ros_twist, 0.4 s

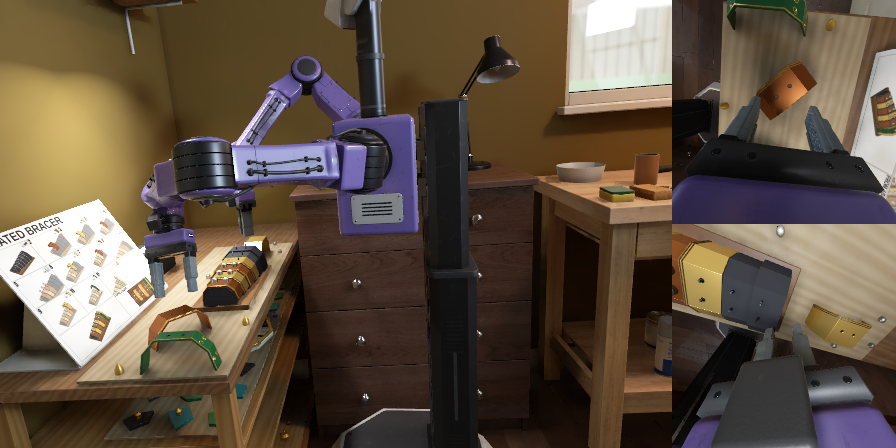R 442 -125 131, 0 0 -100, 56 -83 0, 26. L 476 256 106, -14 36 -92, 99 4 -14, 64. Base. Camera -12 1118 444, 15 -96 -24, -99 -13 -8

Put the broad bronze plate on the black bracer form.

right_twist: {linear: {x: 0.000, y: 0.000, z: 0.000}, angular: {x: 0.00, y: 0.00, z: 0.00}}
right_gripper: {position: 0.026}
left_twist: {linear: {x: -0.004, y: 0.022, z: 0.007}, angular: {x: -0.26, y: -0.08, z: -0.46}}
left_gripper: {position: 0.064}
cmd_vel: {linear: {x: 0.000, y: 0.000}, angular: {z: 0.000}}
